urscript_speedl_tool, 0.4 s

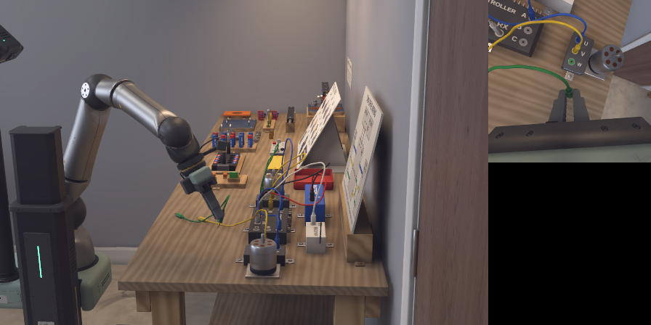R -74 551 1574, 44 89 -11, 29 -26 -92, 10. Base. Camera 670, 0 26 97, 100 2 0

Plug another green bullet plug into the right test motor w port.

speedl(in_tool([0.104, 0.036, 0.108, 0.01, 0.63, 0.87]), a=5)
rq_move(255)
set_base([0.000, 0.000, 0.000])
